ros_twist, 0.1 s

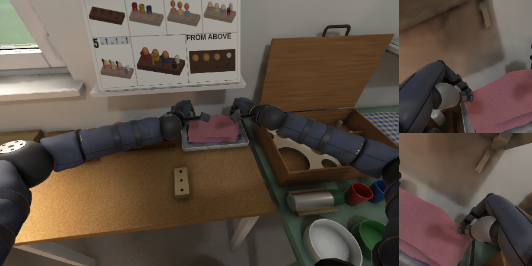R 641 -263 145, 41 16 -90, 91 -4 41, 0, tips 15 45 125, 16 57 127, 7 45 63, -10 43 56, -22 41 51. L 655 -102 153, 35 -36 -86, -91 10 -41, 0, tips 16 -44 125, 17 -57 127, 6 -45 63, -10 -43 56, -22 -42 51. Base. Head -12 46. Camera 129 -17 617, 68 -14 -72, -21 -98 0

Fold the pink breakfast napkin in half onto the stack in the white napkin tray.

right_twist: {linear: {x: 0.031, y: 0.004, z: 0.008}, angular: {x: 0.07, y: -0.09, z: 0.04}}
right_gripper: {position: 0.000}
right_thumb: {thumb_x: 0.000, thumb_y: 0.000, thumb_z: 0.000}
right_index: {index_x: 0.000, index_y: 0.000, index_z: 0.000}
right_middle: {middle_x: 0.000, middle_y: 0.000, middle_z: 0.000}
right_ring: {ring_x: 0.000, ring_y: 0.000, ring_z: 0.000}
right_little: {little_x: 0.000, little_y: 0.000, little_z: 0.000}
left_twist: {linear: {x: 0.022, y: 0.005, z: 0.013}, angular: {x: 0.01, y: -0.08, z: 0.04}}
left_gripper: {position: 0.001}
left_thumb: {thumb_x: 0.000, thumb_y: 0.000, thumb_z: 0.000}
left_index: {index_x: 0.000, index_y: 0.000, index_z: 0.000}
left_middle: {middle_x: 0.000, middle_y: 0.000, middle_z: 0.000}
left_ring: {ring_x: 0.000, ring_y: 0.000, ring_z: 0.000}
left_little: {little_x: 0.000, little_y: 0.000, little_z: 0.000}
cmd_vel: {linear: {x: 0.000, y: 0.000}, angular: {z: 0.00}}
head: {pan: 0.00, tilt: 0.00}
